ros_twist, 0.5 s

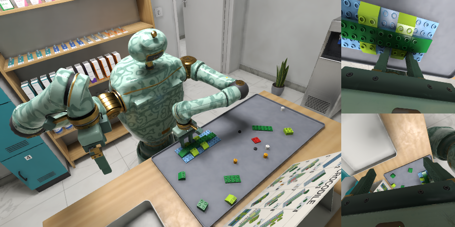R 440 -365 1152, -1 -1 -100, -96 29 0, 110. L 348 -4 834, 0 0 -100, -8 -100 0, 37. Base. Camera 855 -390 1542, -66 42 -62, 61 78 -13

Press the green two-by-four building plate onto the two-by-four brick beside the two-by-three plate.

right_twist: {linear: {x: 0.000, y: 0.000, z: 0.000}, angular: {x: 0.00, y: 0.00, z: 0.00}}
right_gripper: {position: 0.110}
left_twist: {linear: {x: 0.099, y: 0.006, z: 0.050}, angular: {x: 0.00, y: 0.00, z: -0.82}}
left_gripper: {position: 0.037}
cmd_vel: {linear: {x: 0.000, y: 0.000}, angular: {z: 0.000}}
